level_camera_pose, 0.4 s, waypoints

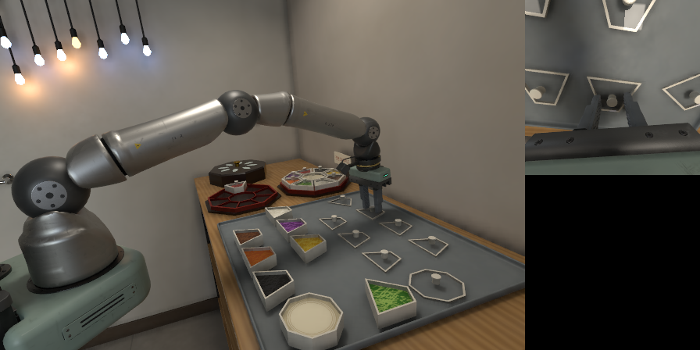R 278 358 820, 8 100 4, -49 0 87, 34. Camera 1208, -3 26 96, 99 12 0
R570590455508600504451500587034

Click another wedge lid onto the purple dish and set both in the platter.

R570590455508600504451500587000
